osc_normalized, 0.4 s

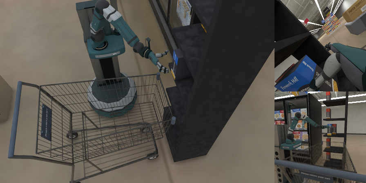R 580 435 1172, 27 96 -7, 96 -28 0, 96, tips 15 -37 106, 21 130 107, 4 131 108. Camera 1494 83 2229, -57 8 -82, 20 98 -5

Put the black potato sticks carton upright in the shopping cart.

[0.000, 0.001, 0.121, 0.000, 0.000, 0.000, -1.00, 0.000, 0.000, 0.000, 0.000, 0.000, 0.000, 0.000, 0.000, 0.000]
